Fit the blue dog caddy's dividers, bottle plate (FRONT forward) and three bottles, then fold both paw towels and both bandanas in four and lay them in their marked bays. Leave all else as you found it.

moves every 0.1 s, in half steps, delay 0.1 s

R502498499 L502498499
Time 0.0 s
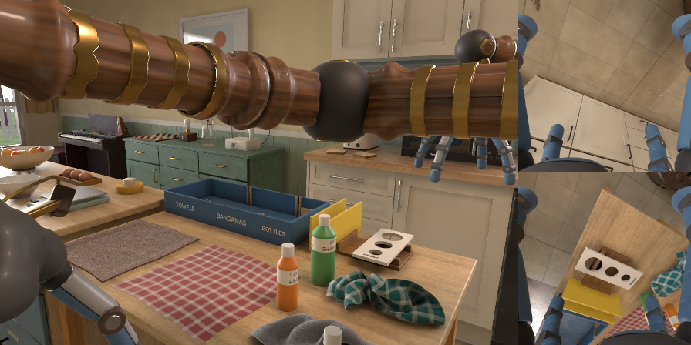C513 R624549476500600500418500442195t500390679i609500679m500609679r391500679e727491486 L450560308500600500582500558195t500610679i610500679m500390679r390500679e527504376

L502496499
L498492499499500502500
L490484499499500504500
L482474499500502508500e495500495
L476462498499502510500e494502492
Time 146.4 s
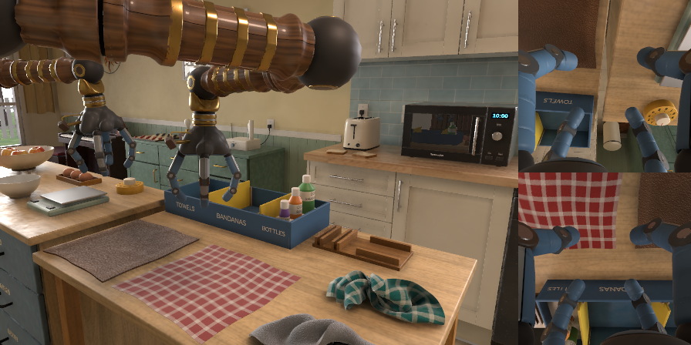C513 R463568484497600496487504599090t500446679i555500679m500555679r445500679e525487403 L384558531505599510403507476101t500564679i558500679m500443679r443500679e277489535

R432506468502500501500 L485518448495506503500t500490497i481500495m500519495r519500495e499514498
R430508467502500501500 L485520448495504503500t500498500i498500500m500502500r502500500e499516498
R430508467 L484520450495504503500t500491499i493500499m500507499r507500499e499514498
R432508468502500499500 L484520450495506503500t500501501i510500502m500489502r489500502e499514498
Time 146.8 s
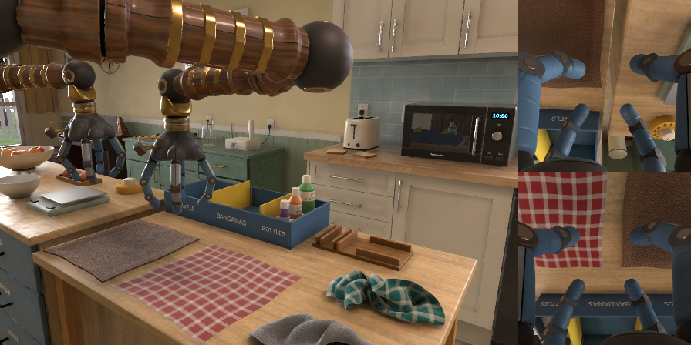C513 R446570477498600498487502599090t500446679i555500679m500555679r445500679e522489409 L379563519503600507402505480080t500554678i547500677m500454677r454500677e275492534

R432508468 L484518450495506503500
R432508468 L484520450495506503500
R432512468502500501500 L486524451495504503500
R435518471502500499500 L488528453495504503500m500499501r499500501
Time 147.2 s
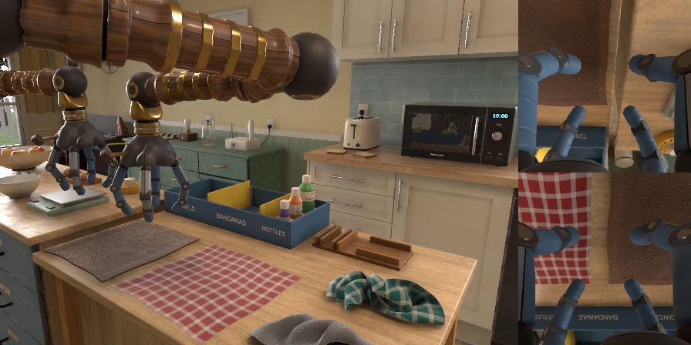C513 R431572471499600499487501599090t500445679i555500679m500555679r445500679e518493416 L376568509502600503401502484089t500554678i554500678m500446678r446500678e274496533

R443524475 L488530458495504503500
R454524479e478518529 L489532462
R465524484 L492532467498502501500
R473526487 L495532472
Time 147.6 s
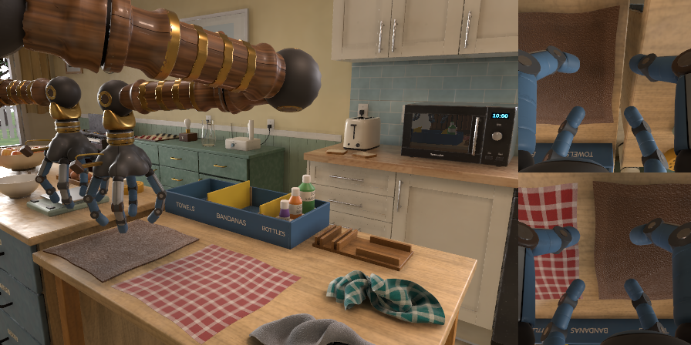C513 R419578466500600500487500599090t500445679i555500679m500555679r445500679e512498423 L373575500500600500401500487090t500554678i554500678m500445679r445500679e275502532

R476530489 L496532474
R480532491 L496534476
R480532491 L495536478
R480532491 L495536478
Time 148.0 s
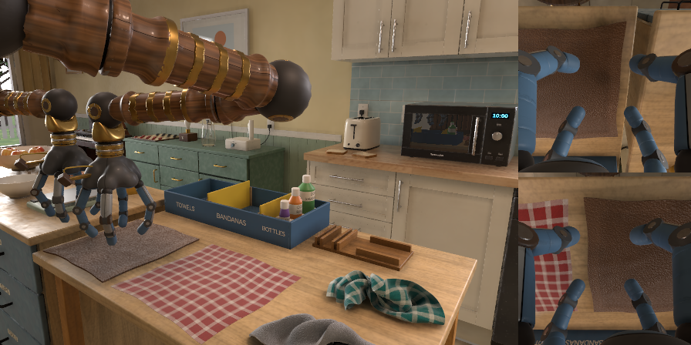C513 R414585464500600500487500599090t500445679i555500679m500555679r445500679e509503426 L372583495500600500401500487090t500554678i554500678m500445679r445500679e275507530

R479532492 L495536478
R481528493 L497532481
R486524492e490512508 L498528483
R489518493 L499520487
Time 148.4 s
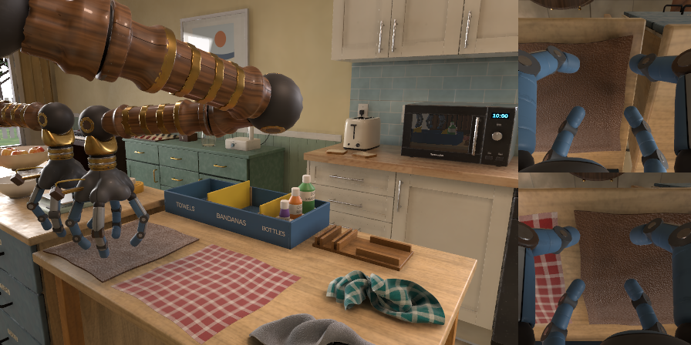C513 R409592463500600500487500599090t500445679i555500679m500555679r445500679e506508428 L371591492500600500401500487090t500554678i554500678m500445679r445500679e275512529

R495510497 L498510491
R497504497
L501500496
hold
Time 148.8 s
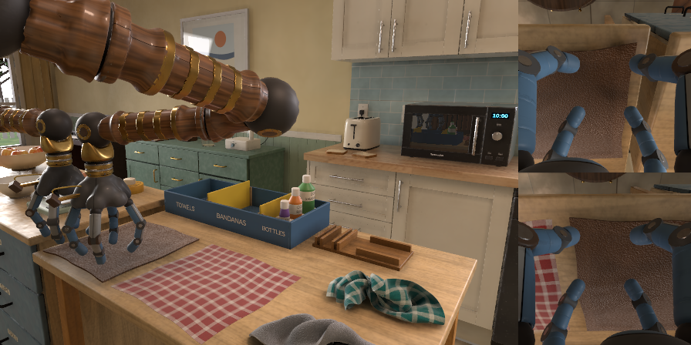C513 R408594463500600500487500599090t500445679i555500679m500555679r445500679e505509428 L371593490500600500401500487090t500554678i554500678m500445679r445500679e275513528

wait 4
L501500498
hold
L501498498
hold
hold
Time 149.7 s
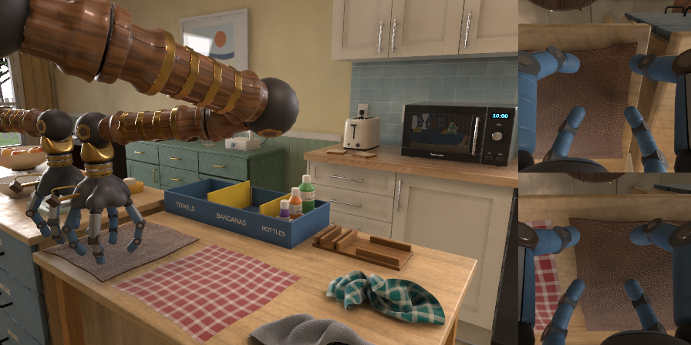C513 R408594463500600500487500599090t500445679i555500679m500555679r445500679e505509428 L371594491500600500401500487090t500554678i554500678m500445679r445500679e275513528

Ri516500502m500494502r484500502
hold
Ri515500501m500494502r484500501
Ri512500499m500493502r487500499
Ri511500499m500493502r488500499
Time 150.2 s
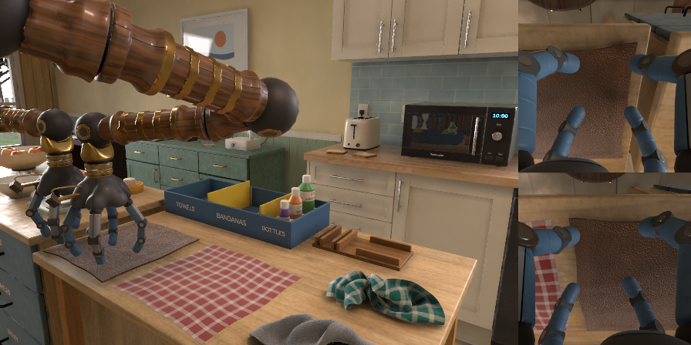C513 R408594463500600500487500599084t500445679i571500681m500549681r429500680e505509428 L371594490500600500401500487090t500554678i554500678m500445679r445500679e275513528

Ri510500499m500493502r491500499
Rm500492500
Ri503500499m500490499
Rm500489498
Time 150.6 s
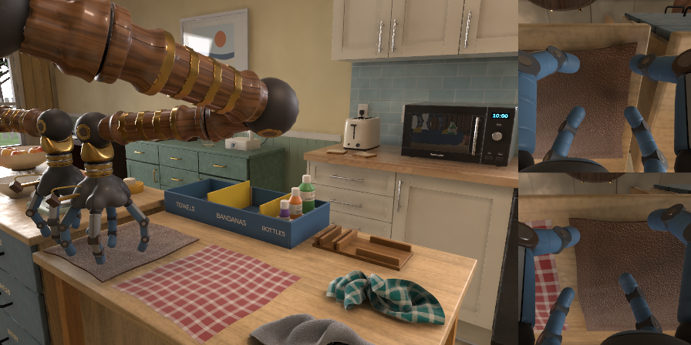C513 R408594463500600500487500599076t500445679i581500680m500541683r419500679e505509428 L371594490500600500401500487090t500554678i554500678m500445679r445500679e275513528

Rm500489498
Rm500489498
Rm500490498
Rm500493498 Li513500501m500510500r488500500
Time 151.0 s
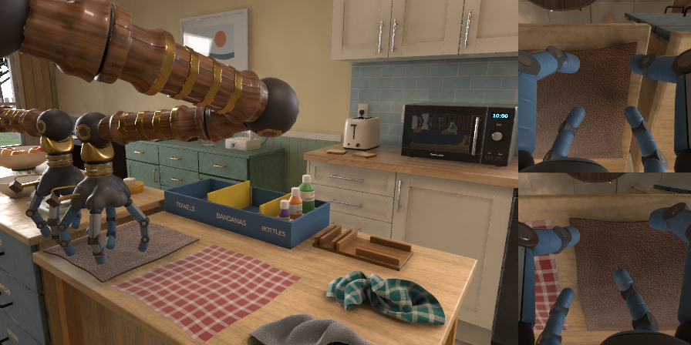C513 R408594463500600500487500599063t500446679i582500679m500528681r418500679e505509428 L371594490500600500401500487090t500554678i554500678m500445679r445500679e275513528

Li516500502m500506502r484500502
Li516500501m500507502r484500501
Li515500500m500507501r485500500
Li513500499m500507502r488500499
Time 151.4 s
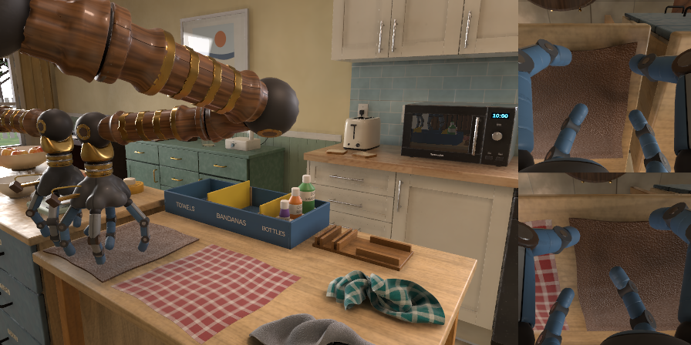C513 R408594463500600500487500599058t500446679i582500679m500523679r418500679e505509428 L371594490500600500401500487083t500554678i570500680m500452681r430500681e275513528

Li510500499m500507501r490500498
Lm500507501r494500499
Lm500509499
Lm500510499
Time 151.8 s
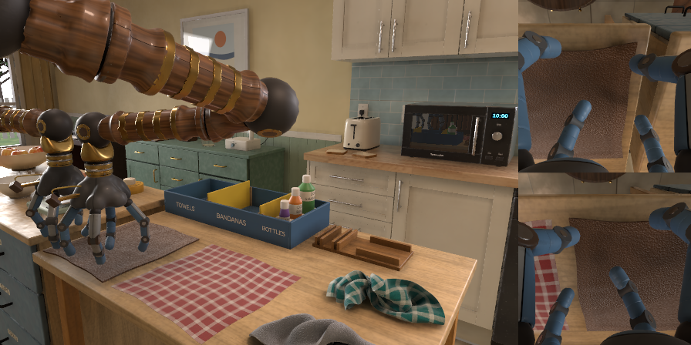C513 R408594463500600500487500599058t500446679i582500679m500523679r418500679e505509428 L371594490500600500401500487074t500554678i581500679m500461682r419500679e275513528

Li501500500m500510498
Lm500510498
Lm500510498
hold
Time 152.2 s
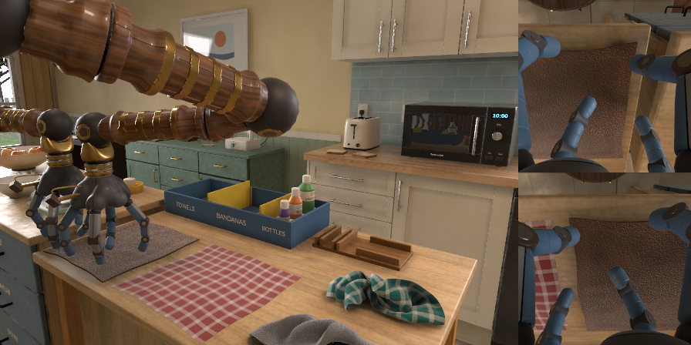C513 R408594463500600500487500599058t500446679i582500679m500523679r418500679e505509428 L371594490500600500401500487062t500554678i582500679m500472680r418500679e275513528

L501500498m500504499
R501504496 L501506496
R501512496 L499512496
R502520494 L497518495
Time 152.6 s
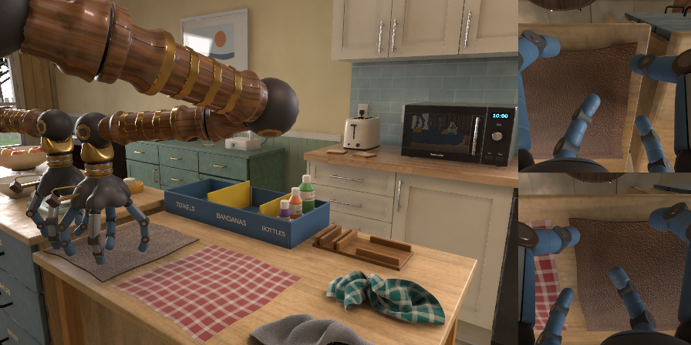C513 R408594463500600500487500599058t500446679i582500679m500523679r418500679e505509428 L371594490500600500401500487057t500554678i582500679m500478679r418500679e276514528

R503526495 L497524495e501506498
R503526495 L500526494e502508499
R502524494 L499524496
R501518496 L499518496
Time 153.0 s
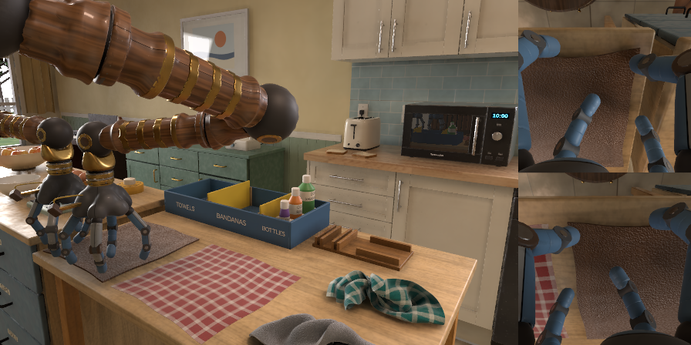C513 R409600462500600500487500599058t500445679i582500679m500523679r418500679e505512427 L371600490500600500401500487057t500554678i582500679m500478679r418500679e275515528

R501514498 L499514496
R501512498 L501510498
R501510496 L501508498
R501508496 L501508498
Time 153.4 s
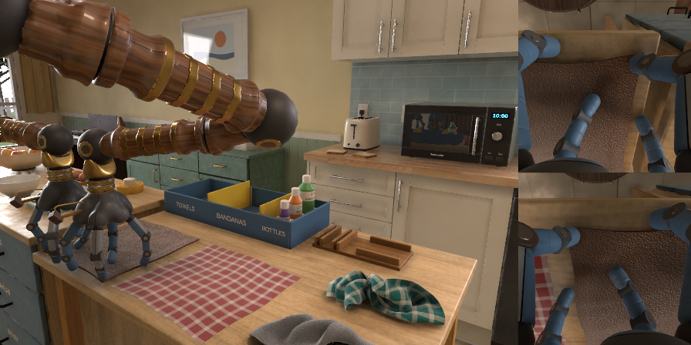C513 R409603462500600500487500599058t500445679i582500679m500523679r418500679e504514426 L371603490500600500401500487057t500554678i582500679m500478679r418500679e275517527

R501508496 L499508498
hold
hold
Rt500513500
Rt500509504
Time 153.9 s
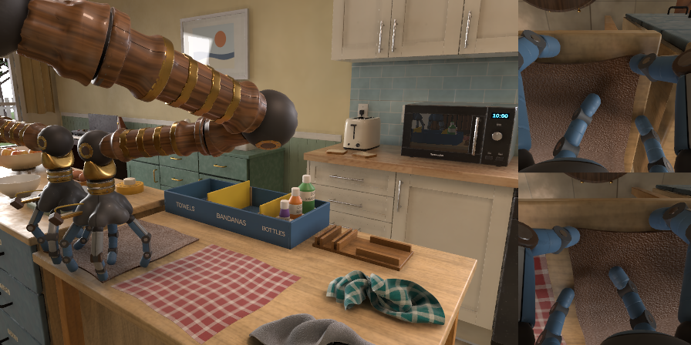C513 R409604462500600500487500599057t500445679i582500679m500522678r418500679e504514426 L371604490500600500401500487056t500555678i582500679m500479678r418500679e275517527

Rt500509504
Rt500509503
Rt500509502
Rt500510502
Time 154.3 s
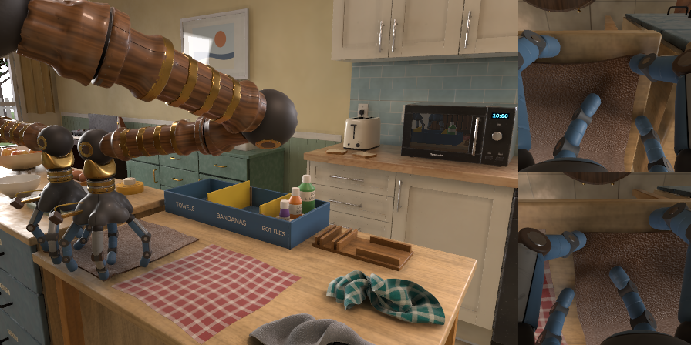C513 R409603461500600498487502599047t500456683i582500679m500523679r418500679e504514427 L371604490500600500401500487056t500555678i582500679m500479678r418500679e275517527

Rt500510502
Rt500513500
R499514504508500500500t500514498
hold
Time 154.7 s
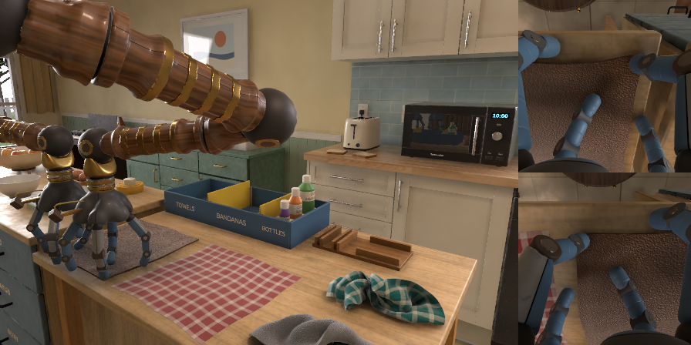C513 R409603461500600496487504599041t500463686i582500679m500523679r418500679e504514427 L371604490500600500401500487056t500555678i582500679m500479678r418500679e275517527

hold
R501514502t500507499
Rt500508499
Rt500508499 Lt500488502
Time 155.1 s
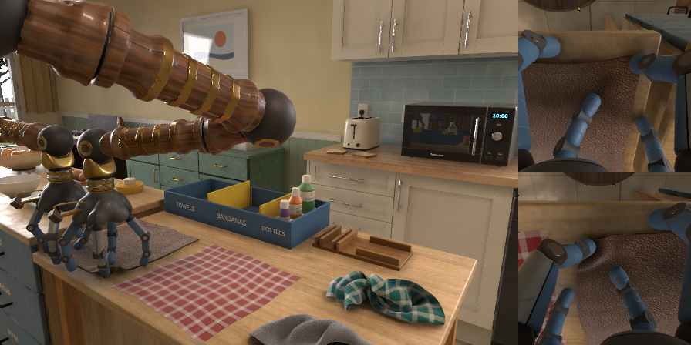C513 R409603461500600497487503599031t500472684i582500679m500522679r418500679e504514427 L371604490500600500401500487056t500555678i582500679m500479678r418500679e275517527

Rt500507499 Lt500492504
Lt500492504
Lt500491503
Lt500489501
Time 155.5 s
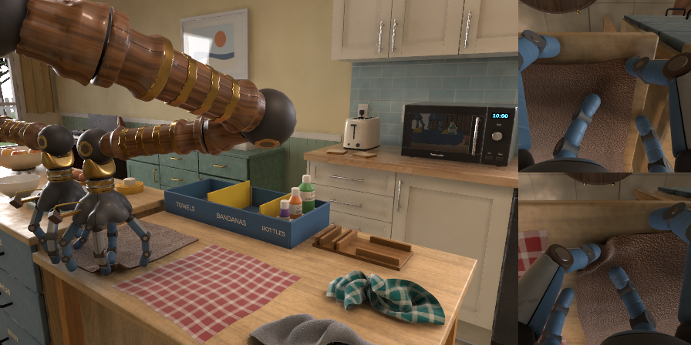C513 R408603461500600498487502599023t500479683i582500679m500522679r418500679e504514427 L370603490498600500401498487051t500548682i582500679m500478679r418500679e276517527

L504512499t500486500
Lt500483498
Lt500483497
Lt500482496
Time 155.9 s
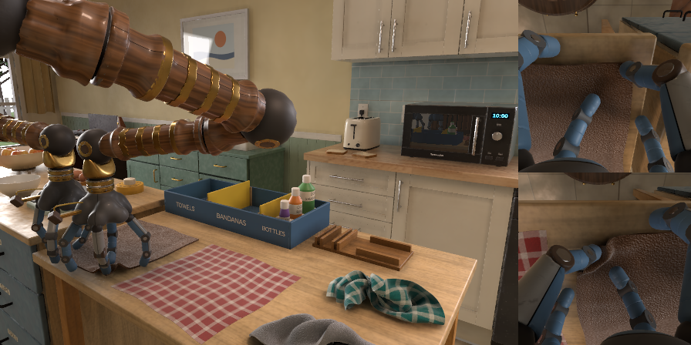C513 R408603461500600499487501599022t500480683i582500679m500522679r418500679e504514427 L370603489497600500401497487037t500534683i582500679m500478679r418500679e277517528

hold
hold
hold
hold
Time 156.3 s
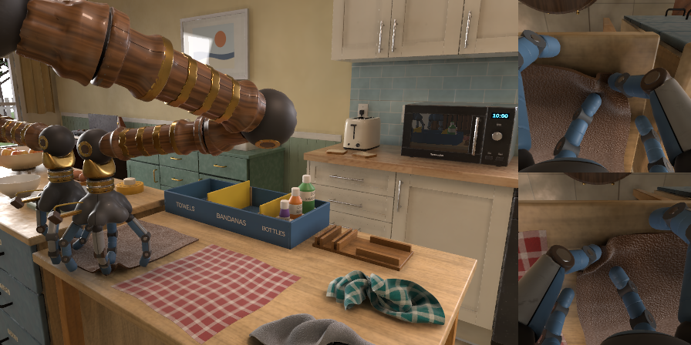C513 R408603461500600499487501599022t500480683i582500679m500522679r418500679e504514427 L371604490499600500401499487019t500519678i582500679m500480678r418500679e276517527

hold
hold
Rt500514496m500489497
Rt500527485m500488495
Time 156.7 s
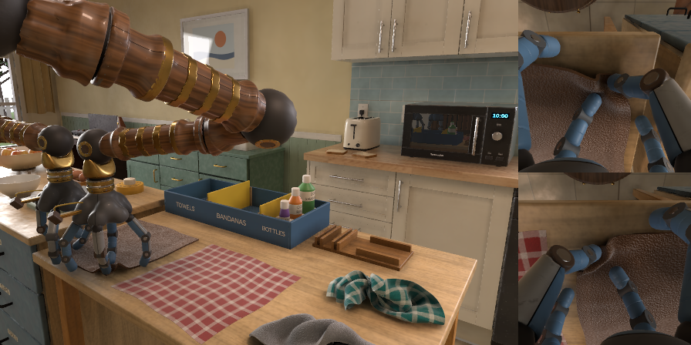C513 R409603461500600499487501599022t500481683i582500679m500522679r418500679e504514427 L371604490499600500401499487019t500519678i582500679m500480678r418500679e276517527

Rt500524484m500488494
Rm499487493
Ri501501500m499488494
Ri501502500r499500499
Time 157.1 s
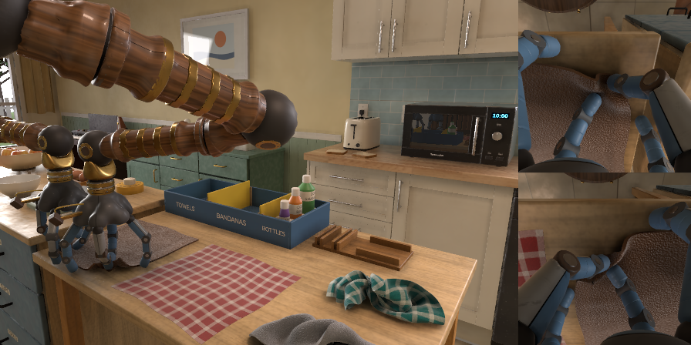C513 R409604462500600500487500599002t500495676i582499679m501516676r418500679e504514426 L371604490499600500401499487019t500518678i582500679m500480678r418500679e275517527

Rr498500499
Ri502503500
Ri502504501r498500500
Rr499500501
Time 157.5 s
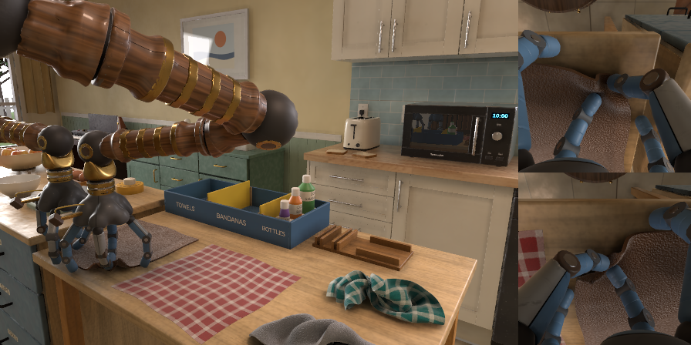C513 R409604462499600500487500599001t500495675i582501679m501516676r417500678e504514426 L371604490499600500401499487019t500518678i582500679m500480678r418500679e275517527

Rr500500501
Rr502500501
Ri501500500r503500501
Ri500499500r504500501 Lt500489499m500507500
Ri499497499 Lt500484494m500512495
Ri498496499r505500500 Lt500482492m500512494
